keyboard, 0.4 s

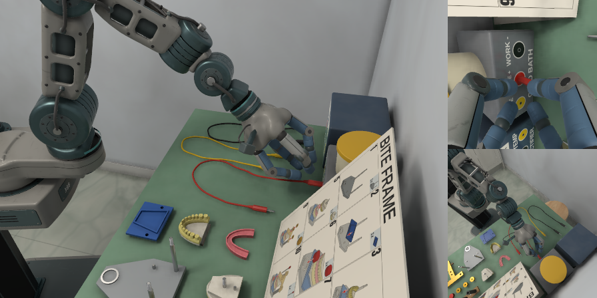R 152 526 607, 68 71 -21, -26 50 83, 25, tips 0 -22 157, 22 0 157, 0 23 157, -22 0 157. Base. Camera 607, -1 62 78, 100 2 0

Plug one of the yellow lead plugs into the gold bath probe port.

> a47 r12 w60 i4 e5 j8
